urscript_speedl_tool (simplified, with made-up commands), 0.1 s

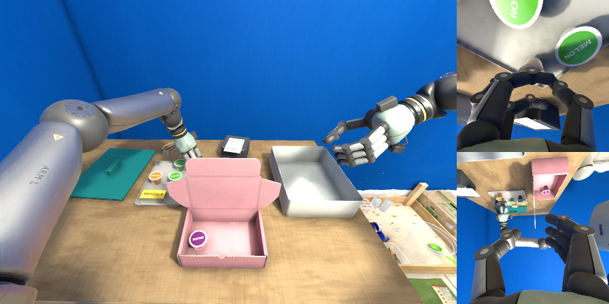R 260 250 369, -82 57 1, 0 1 -100, 42, tips 0 -31 145, 23 29 147, 0 29 147, -23 29 147. L -141 498 615, 29 96 3, -46 11 88, 59, tips 0 34 145, 23 18 116, 0 -43 146, -23 19 115. Base. Camera 556, 0 59 81, 100 0 0

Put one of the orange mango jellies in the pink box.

right: speedl(in_tool([0.000, 0.000, 0.000, 0.00, 0.00, 0.00]), a=5)
right: rq_move(170)
right: set_thumb([0.000, 0.000, 0.000])
right: set_index([0.000, 0.000, 0.000])
right: set_middle([0.000, 0.000, 0.000])
right: set_ring([0.000, 0.000, 0.000])
left: speedl(in_tool([0.014, 0.007, 0.044, 0.00, 0.00, 0.00]), a=5)
left: rq_move(136)
left: set_thumb([0.000, 0.000, 0.000])
left: set_index([0.000, 0.000, 0.000])
left: set_middle([0.000, 0.000, 0.000])
left: set_ring([0.000, 0.000, 0.000])
set_base([0.000, 0.000, 0.00])
